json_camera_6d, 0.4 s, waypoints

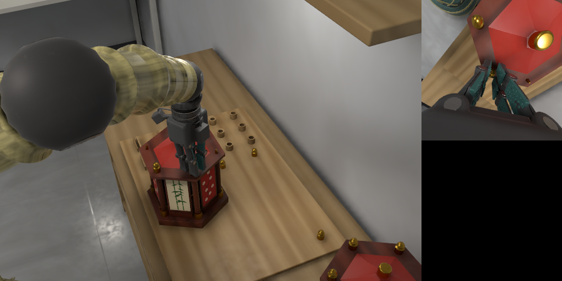R -43 55 1098, 6 76 64, 62 -54 58, 14. Base. Camera 974, -5 -76 -65
{"arm": {"position": [-0.043, 0.055, 1.098], "rotation": [-0.785, -0.361, 0.503, 0.616, -0.537, 0.576], "gripper": 0.014}, "base": [0.000, 0.000, 0.000]}

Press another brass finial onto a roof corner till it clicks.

{"arm": {"position": [-0.042, 0.057, 1.099], "rotation": [-0.785, -0.364, 0.502, 0.617, -0.536, 0.577], "gripper": 0.028}, "base": [0.000, 0.000, 0.000]}
